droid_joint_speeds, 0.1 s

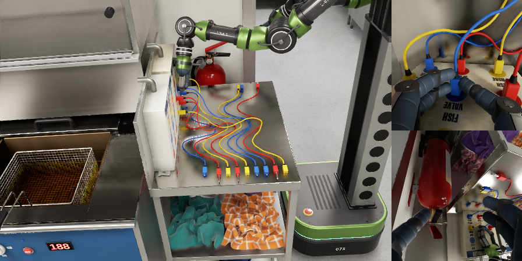R joints -8 -47 142 -37 -50 -79, 346 -209 142, 62 29 -73, -42 91 0, 71, tips 0 -45 145, 12 44 147, -12 44 147. L joints -14 37 63 -31 -95 -85, 702 103 115, 12 -18 -98, 15 98 -16, 5, tips 0 10 144, 12 -11 146, -12 -14 147. Torso joints 757. Base. Camera 580 1411 878, 6 -80 -60, -100 0 -9

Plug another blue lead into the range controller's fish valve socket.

[0.00, 0.00, 0.00, 0.00, 0.00, 0.00, 0.43, 0.000, 0.000, 0.000, 0.000, 0.000, 0.000, 0.000, 0.000, 0.000, 0.00, 0.00, 0.00, 0.00, 0.00, 0.00, 0.88, 0.000, 0.060, 0.021, 0.000, -0.047, 0.014, 0.000, -0.052, 0.014, 0.000, 0.000, 0.000, 0.00]
